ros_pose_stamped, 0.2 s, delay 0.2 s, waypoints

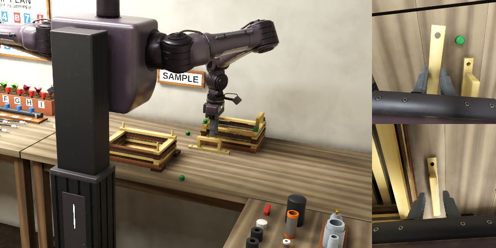R 459 -234 883, 0 0 -100, -100 -4 0, 34. L 296 323 861, 1 1 -100, 98 -17 1, 21. Base. Camera -1244 -744 1535, 89 33 -33, 36 -93 4
right_pose: {position: {x: 0.4587, y: -0.2335, z: 0.8829}, orientation: {x: 0.722, y: -0.692, z: -0.001, w: 0.001}}
right_gripper: {position: 0.0338}
left_pose: {position: {x: 0.2963, y: 0.3230, z: 0.8611}, orientation: {x: 0.766, y: 0.643, z: 0.004, w: 0.000}}
left_gripper: {position: 0.0208}
base: {forward: 0.0000, left: 0.0000, turn_left: 0.000}

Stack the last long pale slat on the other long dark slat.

right_pose: {position: {x: 0.4585, y: -0.2335, z: 0.8834}, orientation: {x: 0.721, y: -0.693, z: 0.002, w: 0.000}}
left_pose: {position: {x: 0.3027, y: 0.2505, z: 0.9411}, orientation: {x: 0.766, y: 0.643, z: 0.001, w: 0.002}}
left_gripper: {position: 0.0008}
base: {forward: 0.0007, left: -0.0002, turn_left: 0.000}
